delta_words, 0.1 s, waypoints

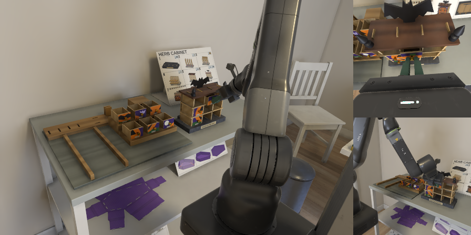R 201 404 983, -45 71 55, 78 0 63, 10. Base. Camera 547, 3 45 89, 100 -7 0

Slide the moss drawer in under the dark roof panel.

R left 11 away 13 tipaway 0 close 10 B500500500
